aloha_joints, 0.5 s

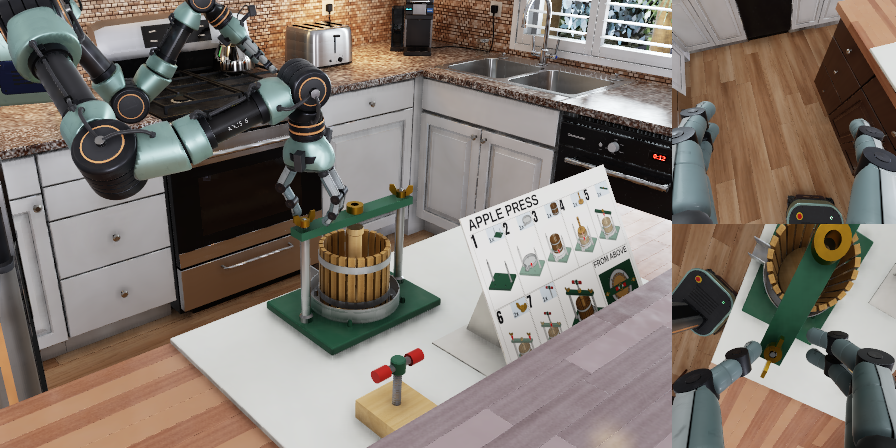R joints 18 54 94 61 -104 46, 483 -479 254, 8 11 -99, 76 -66 -1, 44, tips 0 -31 145, 12 30 147, -12 30 147. L joints 26 5 121 4 -104 92, 597 260 366, 67 3 -74, 1 -100 -3, 126, tips 0 75 145, 12 -74 147, -12 -74 147. Torso joints 927. Base. Camera 131 -1553 746, 31 85 -42, 94 -35 0
[0.453, 0.092, 2.110, 0.062, -1.818, 1.599, 1.00, 0.000, 0.075, 0.145, 0.012, -0.074, 0.147, -0.012, -0.074, 0.147, 0.309, 0.942, 1.641, 1.069, -1.824, 0.807, 0.35, 0.000, -0.031, 0.145, 0.012, 0.030, 0.147, -0.012, 0.030, 0.147, 0.927, 0.000, 0.000, 0.000]

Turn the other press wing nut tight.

[0.453, 0.091, 2.110, 0.061, -1.818, 1.599, 1.00, 0.000, 0.075, 0.145, 0.012, -0.074, 0.147, -0.012, -0.074, 0.147, 0.302, 0.941, 1.643, 1.064, -1.816, 0.808, 0.35, 0.000, -0.030, 0.145, 0.012, 0.030, 0.147, -0.012, 0.030, 0.147, 0.927, 0.000, 0.000, 0.000]
